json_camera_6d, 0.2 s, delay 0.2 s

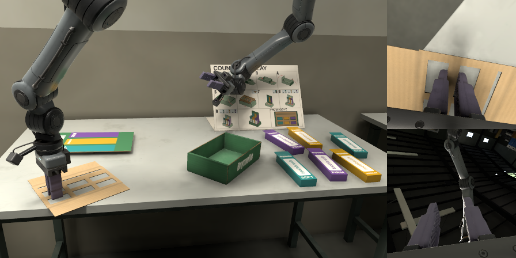R 52 -184 1182, -61 -2 -79, 56 70 -45, 38. L -376 171 861, -3 94 34, -66 -28 70, 15. Base. Camera 481, 3 -94 -34
{"right": {"position": [0.052, -0.184, 1.182], "rotation": [-0.557, 0.717, 0.419, 0.558, 0.697, -0.450], "gripper": 0.038}, "left": {"position": [-0.376, 0.171, 0.861], "rotation": [-0.750, 0.205, -0.629, -0.661, -0.278, 0.697], "gripper": 0.015}, "base": [0.000, 0.000, 0.000]}

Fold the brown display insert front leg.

{"right": {"position": [0.052, -0.184, 1.182], "rotation": [-0.557, 0.717, 0.419, 0.558, 0.697, -0.450], "gripper": 0.038}, "left": {"position": [-0.372, 0.141, 0.850], "rotation": [-0.752, 0.206, -0.625, -0.658, -0.281, 0.699], "gripper": 0.010}, "base": [0.000, 0.000, 0.000]}
